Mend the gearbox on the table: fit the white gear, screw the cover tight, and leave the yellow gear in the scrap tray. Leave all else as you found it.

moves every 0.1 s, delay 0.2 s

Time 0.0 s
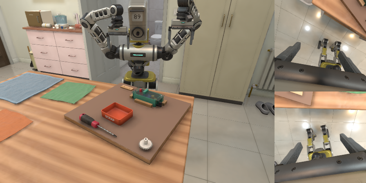C527 R471560521500600500400500510110e417524564 L561549497500600500400500509110e594526552

hold
R500498500 L500498500
R500494500e500494500 L500494500e500494500
R500489500e500488500 L500489500e500488500
R500483500e500482500 L500483500e501482500
R500478500e500479500 L500478500e500479500
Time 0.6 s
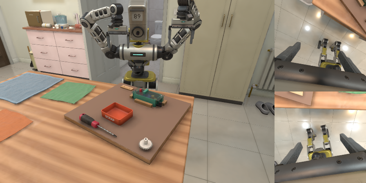C527 R471558521500600500400500510110e417521564 L562546497500600500400500509110e594524552

R500474500e501477500 L500474500e498477500
R500475500e501478500 L500475500e498477500
R500476500e501478500 L500476500e498478500
R500478500e500479500 L500478500e499479500
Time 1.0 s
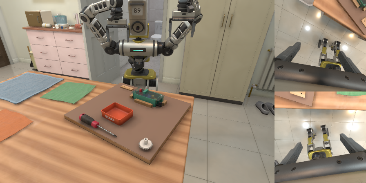C527 R471548521500600500400500510110e417514564 L562537497500600500400500509110e593517552

R500480500e500480500 L500480500e501480500
R500480500e499480500 L500480500e501480500
R500480500e500479500 L500479500e500479500
R500480500e500479500 L500480500e501479500
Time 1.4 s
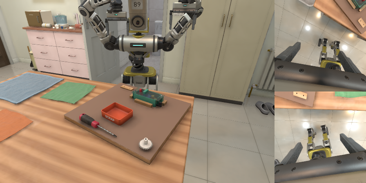C527 R471539521500600500400500510110e417505564 L562528497500600500400500509110e593507552

R500480500e500479500 L500480500e501479500
R500478500e500479500 L500479500e500479500
R500479500e500479500 L500479500e499479500
R500480500e500480500 L500480500e500479500
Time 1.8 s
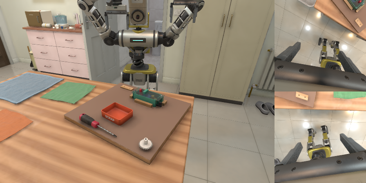C527 R471530521500600500400500510110e417496564 L562519497500600500400500509110e593498552

R500480500e500480500 L500480500e500480500
R500481500e500480500 L500481500e501480500
R500481500e500480500 L500480500e501480500
R500481500e499480500 L500481500e501480500
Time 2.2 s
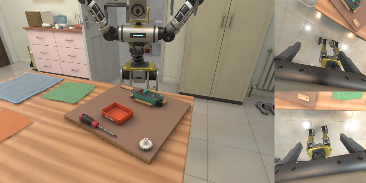C527 R471520521500600500400500510110e417485564 L561509497500600500400500509110e593487552

R500484500e498480500 L500484500e502481501
R500489500e498484500 L500489500e503485501
hold
hold
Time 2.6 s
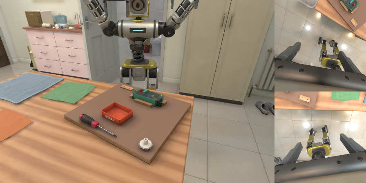C527 R471514521500600500400500510110e417477564 L562502497500600500400500509110e594479552

hold
hold
hold
B500500502
B500500507
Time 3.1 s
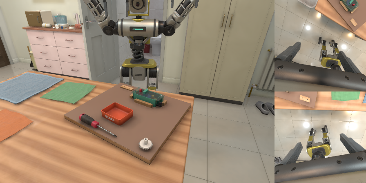C527 R471513521500600500400500510110e417477564 L562502497500600500400500509110e594479552

B501500515
B502500525
L501500500 B503500534
B503500542
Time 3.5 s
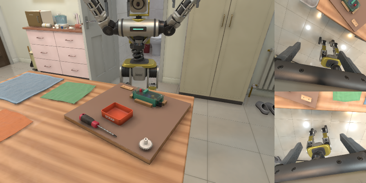C527 R475513519500600500400500506110e418477560 L566502499500600500400500505110e596479556

B503500550
R501499500 B504500557
B505500563
L501500500 B505501568
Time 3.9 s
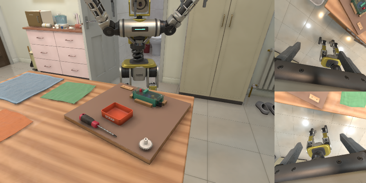C527 R484513515500600500400500493110e423477551 L577502506500600500400500493110e600479564

B505501573
B505500578
B505500581
R500500500 B506500582
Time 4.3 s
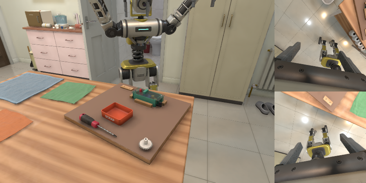C527 R503513510500600500404500473110e434477533 L596502521500600500404500473110e605479582

B506501583
B506501583
B506501582
B505500580
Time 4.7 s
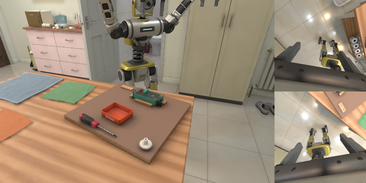C527 R525513510500600500413500450110e453477516 L612502543500600500414500450110e606479604

B505500577
B505500573
B505500568
B504500562
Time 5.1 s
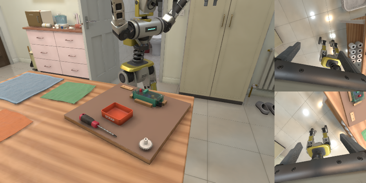C527 R547513516500600500429500429110e479477501 L623502570500600500430500429110e601479631

B504500556
B504501549
B503501542
R500500499 B502500533
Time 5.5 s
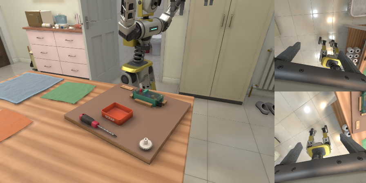C527 R560513522500600500441500419110e493477497 L626502587500600500441500419110e595479642

B501500524
L499499498 B501500515
R499500499 B501500507
B506500498
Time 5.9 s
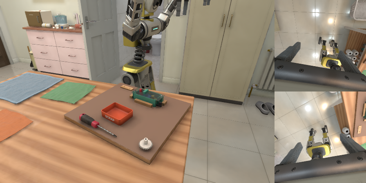C527 R567513526500600500449500414110e504477495 L627502598500600500449500414110e590479651

B516500489
B529499480
B541499472
L502501497 B551498466
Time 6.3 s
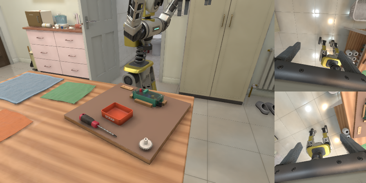C527 R568513524500600500448500415110e506477494 L630501594500600500448500415110e593479649

R501501499 L501501498 B558498461
B563498458
B565498456
B565497456
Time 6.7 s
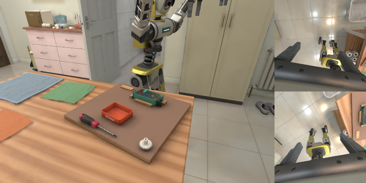C527 R582513502500600500438500422110e516477480 L651502564500600500438500422110e622479622

B562497457
B557498461
B550498466
B540499472
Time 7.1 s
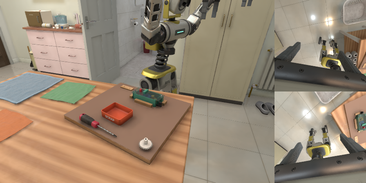C527 R592513481500600500429500430110e522477468 L668502535500600500429500429110e643479599

B529499480
B517500488
hold
L499499503
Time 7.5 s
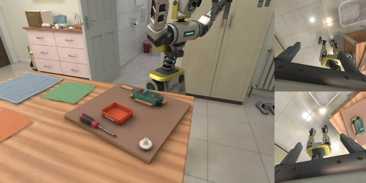C527 R597513465500600500424500435110e528477457 L677502513500600501424500435110e659479576

hold
R500500500
hold
hold
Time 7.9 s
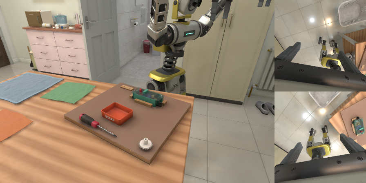C527 R596513467500600500424500435110e527477457 L676502515500600500424500435110e659479576

hold
R491506496500516500460
R483512492500533500460
R476516489500544500460e475509491
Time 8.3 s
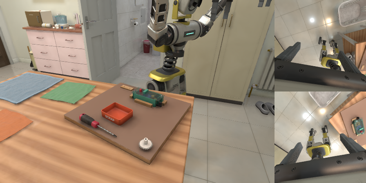C527 R596514466500600500418500442108e526477457 L677502514500600500424500435110e659479576

R474518488500549500460e475516483
R474519488500552500460e474518484
R474519488500552500483e474519486
R473519488500552500500e474520487
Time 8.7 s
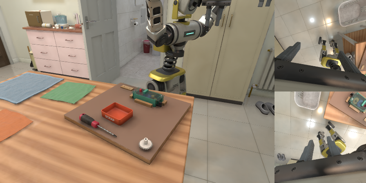C527 R586521461500600500400500498028e518480453 L677502514500600500424500435110e659479576

R473519488500552500500e475522488
R473519487500552500500e475524489
R474518487500552500500e476525490
R474518488500552501500e476526492
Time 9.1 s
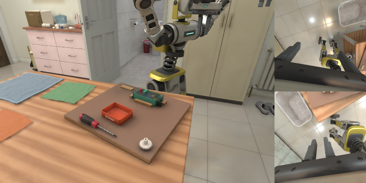C527 R573530456501600500434500575021e504492447 L677502514500600500424500435110e659479576

R474519488500552501500e477528493
R473519488500552500500e476528496
R473519488500552500500e476530497
R473518488500552500500e478532498
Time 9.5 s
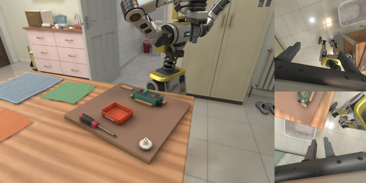C527 R562538450500600500504500600021e493504444 L677502514500600500424500435110e659479576

R474519488500552501500e479533499
R474519488500551501500e481534501
R474519488500551500500e480534505
R474518487500552500500e480535507
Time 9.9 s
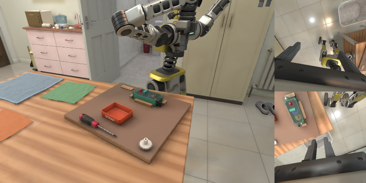C527 R551546445500600500572500569021e484518444 L677502514500600500424500435110e659479576

R475517488500550501500e484532507
R482513492500536501500e489521508
R491507496499519500500e494509506
R497502498499508500500
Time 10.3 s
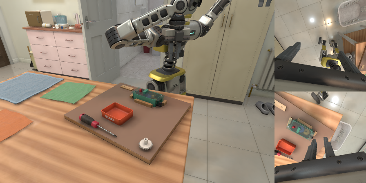C527 R541553441500600501599500513021e478529446 L677502514500600500424500435110e659479576

R499501499500503501500
hold
hold
hold
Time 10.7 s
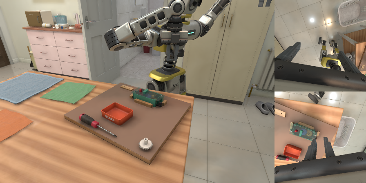C527 R540554440500600500600500501021e476532447 L677502514500600500424500435110e659479576

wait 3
R499508498500509500500
R499511497500512500500
R499507498500507500500
hold
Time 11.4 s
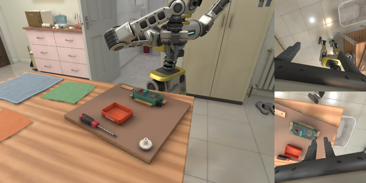C527 R540556440500600500600500494021e476534448 L677502514500600500424500435110e659479576

hold
hold
R500500499500501499500
R500502499501502499500
R501504499501504499500
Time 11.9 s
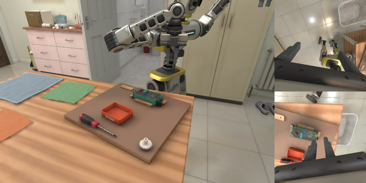C527 R539557439500600500600500491021e476534448 L677502514500600500424500435110e659479576

R502506499501507499500
R502507498501509499500
R501509497501511499500
R501511497502513498500
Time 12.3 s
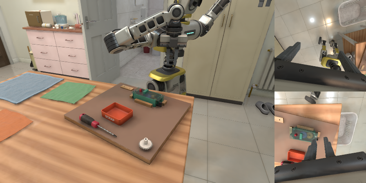C527 R540559439501600501599499484021e475536448 L677502514500600500424500435110e659479576

R500512497502515498500
R498513496502517499500
R497514496502518499500e494509506
R496514495502520499500e493505508
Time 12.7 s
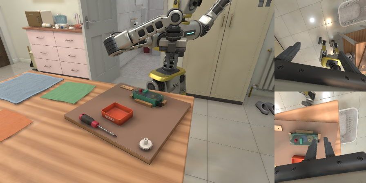C527 R540564437504600503593497463021e474541449 L677502514500600500424500435110e659479576

R494514495502521500500e492504509
R492514495501522501500e492504510
R490514495501522501500e492503511
R489512495500521501500e490502513
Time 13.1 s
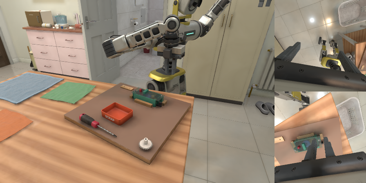C527 R538570435506600505578498437021e471543453 L677502514500600500424500435110e659479576

R488511495500520502500e492500511
R488509495499519503500e494498509
R488508495499517503500e494497509
R488506495499515502500e493496510
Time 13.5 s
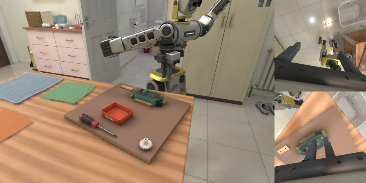C527 R534574433505600503558500418021e468544457 L677502514500600500424500435110e659479576

R489505496499513502500e494495509
R491504497499511502500e495496507
R493503498499508502500e498496504
R495502499499506502500
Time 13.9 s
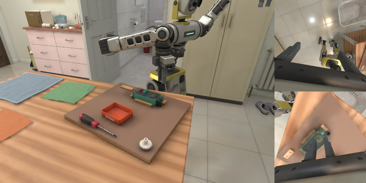C527 R529577431502600501537500407021e465542461 L677502514500600500424500435110e659479576

hold
hold
hold
R503509498500503500500
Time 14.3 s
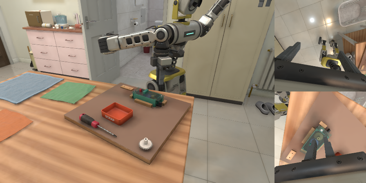C527 R527578431500600500528500404021e464541463 L677502514500600500424500435110e659479576

R505518497500507500500
R507522497501508500500
R507520497500507500500
R504512498500505500500
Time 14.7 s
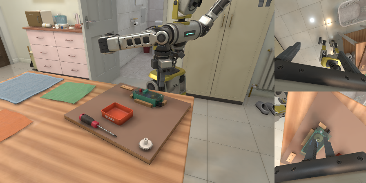C527 R528583430500600500522500402021e465541462 L677502514500600500424500435110e659479576

hold
R500500500
hold
R500501500
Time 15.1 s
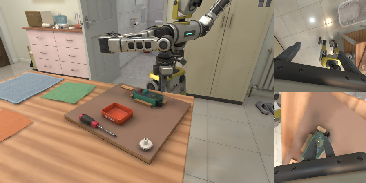C527 R529587429500600501516501401021e465540461 L677502514500600500424500435110e659479576

R500508500500505500500
R500515500500510500500
R500516500500508500500
R500513500
R500508501
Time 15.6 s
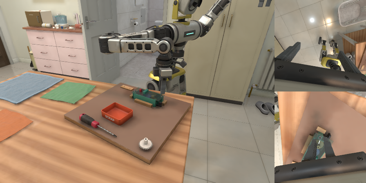C527 R529591429500600501508501400021e465540461 L677502514500600500424500435110e659479576

hold
hold
hold
R500500499
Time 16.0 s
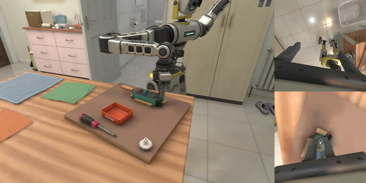C527 R529594430500600501507501400021e465540462 L677502514500600500424500435110e659479576

R500502499
R500503500
R500504500
R500504500
R500500500
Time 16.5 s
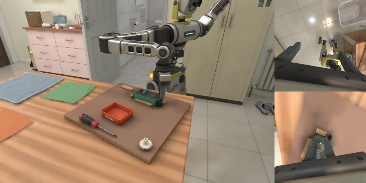C527 R529595429500600500507500400021e465540462 L677502514500600500424500435110e659479576

hold
hold
hold
hold
